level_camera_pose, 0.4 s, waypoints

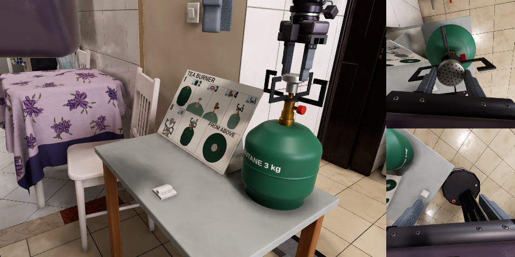R 36 -2 404, 0 100 0, -24 0 -97, 110. L 254 105 669, 0 100 0, 38 0 -92, 52. Camera 450, 1 36 93, 100 -4 0
R509499351500600500476500403110 L564526417500600500538500408052

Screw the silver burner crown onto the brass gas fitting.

L564529417500600500538500408044
